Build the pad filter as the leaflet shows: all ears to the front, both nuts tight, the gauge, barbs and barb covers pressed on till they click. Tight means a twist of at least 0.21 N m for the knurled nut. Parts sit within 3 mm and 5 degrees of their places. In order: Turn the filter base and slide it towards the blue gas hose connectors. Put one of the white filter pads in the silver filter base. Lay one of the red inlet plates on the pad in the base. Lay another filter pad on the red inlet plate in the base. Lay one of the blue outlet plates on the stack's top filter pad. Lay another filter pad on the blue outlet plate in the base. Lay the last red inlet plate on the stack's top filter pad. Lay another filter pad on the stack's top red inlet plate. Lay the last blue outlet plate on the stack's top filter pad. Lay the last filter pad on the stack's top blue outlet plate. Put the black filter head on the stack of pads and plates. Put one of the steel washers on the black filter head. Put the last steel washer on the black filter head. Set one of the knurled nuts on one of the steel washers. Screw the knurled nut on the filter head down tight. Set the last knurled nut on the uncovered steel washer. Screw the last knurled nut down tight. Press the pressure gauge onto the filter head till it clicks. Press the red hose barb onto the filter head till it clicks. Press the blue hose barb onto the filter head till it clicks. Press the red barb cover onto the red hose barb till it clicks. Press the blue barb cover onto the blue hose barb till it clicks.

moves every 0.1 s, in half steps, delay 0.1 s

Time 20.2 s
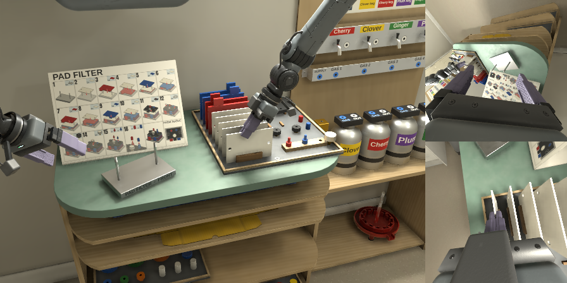C531 R524658523446583485472500596003e594535514 L417625444549573547413543524094e326537441

R499466498502500499500
R503438493508500502500
R505418485518500505500
R507416477527500509500
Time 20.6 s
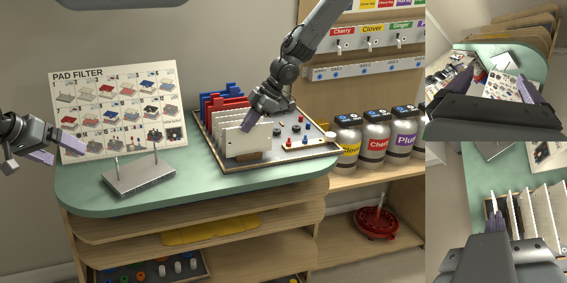C531 R524650522446583487472497596003e596528514 L417624444549573547413543524094e326537441

R506426472534500512500
R507440474534500512500
R505454475535500511500
R498468475536500512500
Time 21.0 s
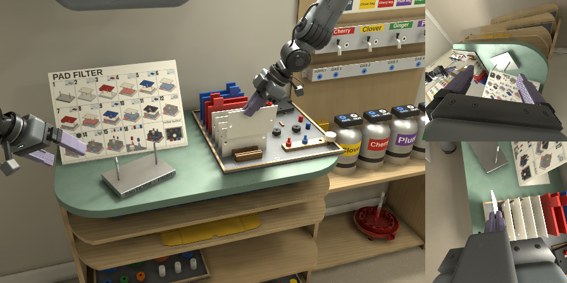C531 R525634517440580505473474593003e599509512 L417624444549573547413543524094e326537441

R488476474535498513500
R466490477535496513500
R444504479533494515500
R424516477531490516500
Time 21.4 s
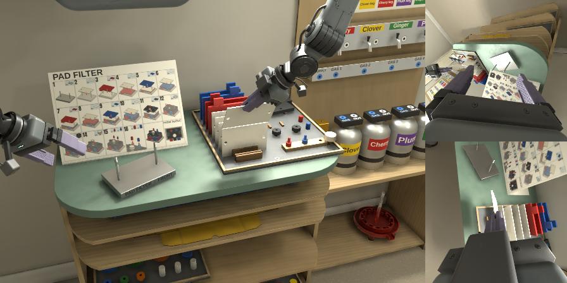C531 R522629512433570524475448581003e599512510 L417624444549573547413543524094e326537441

R415522478530488517500
R409524480530488517500
R407524481531488516500
R408522478530488517500e462598474
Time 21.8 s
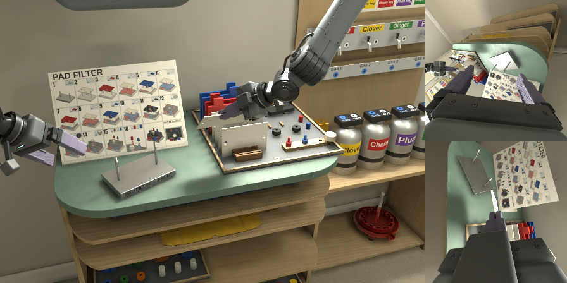C531 R504633507423554533477427565003e596532504 L417624444549573547413543524094e326537441

R408522478530488517500
R409524480530488517500
R409524477530488517500
R409524477530488514500
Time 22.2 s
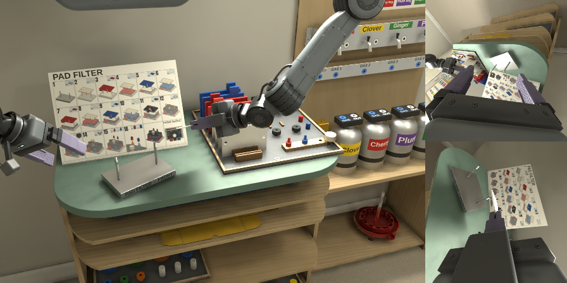C531 R483638503414536537482412543003e586553498 L417624444549573547413543524094e326537441

R409524477530488514500
R408528475530488517500
R410536474529488515500
R414544477526490514500
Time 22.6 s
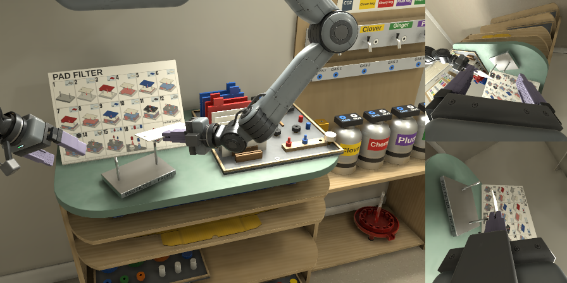C531 R463644498408516535491402520003e571571493 L417624444549573547413543524094e326537441

R423548480522490512500
R443540484517492508500
R466526491510496505500
R487514494506498501500
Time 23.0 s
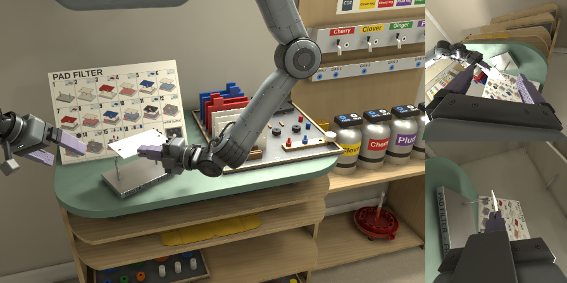C531 R446653493404501530499400502003e552584489 L417624444549573547413543524094e326537441

hold
hold
hold
hold
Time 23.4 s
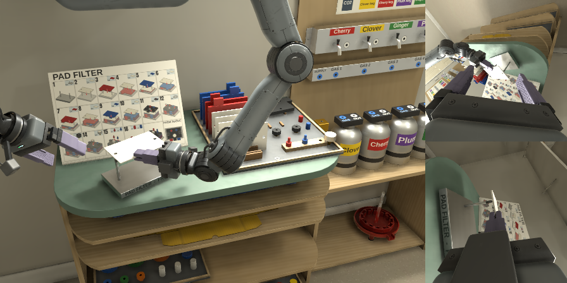C531 R445655493404500529500400500003e548585488 L417624444549573547413543524094e326537441

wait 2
R497504499
R496508498
R496510498
R499514498
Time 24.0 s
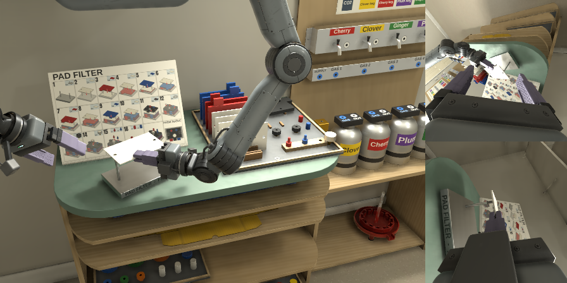C531 R444656492404500529500400500003e547585488 L417624444549573547413543524094e326537441

R500520500
R500524500
R500528500496500498500
R500534500493500493500
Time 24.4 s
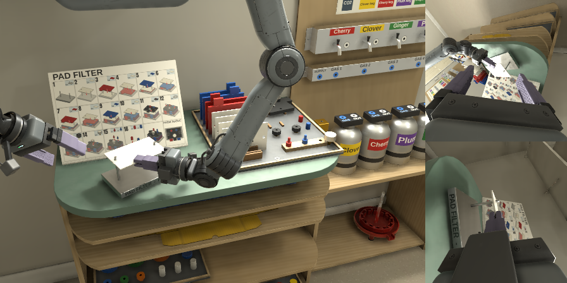C531 R444661492404500529500400500003e543587486 L417624444549573547413543524094e326537441

R500544500488500489500
R500548500484500486500
R498538501485500488500
R499528503489500490500
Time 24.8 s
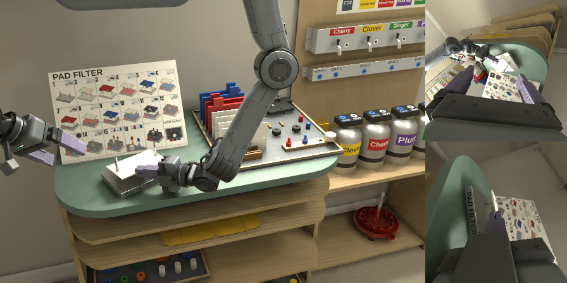C531 R444670492405511528492401510003e540588485 L417624444549573547413543524094e326537441

R500514500
hold
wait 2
R500500500500500500510
R500500500500500500508
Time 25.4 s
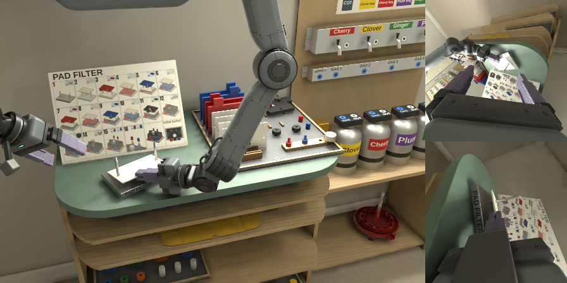C531 R444673492405515528489402513003e539588486 L417624444549573547413543524094e326537441

hold
hold
hold
hold
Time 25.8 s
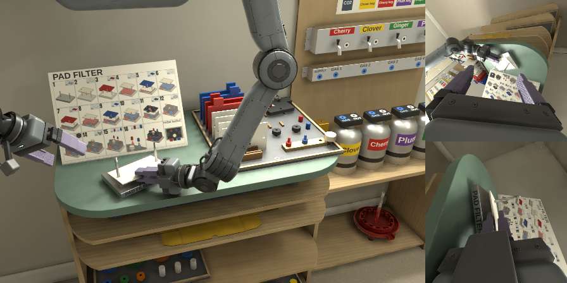C531 R444673492405515528489402513011e539588486 L417624444549573547413543524094e326537441

R509500499
R523496495
R534488490497500499500
R538474485493502497500
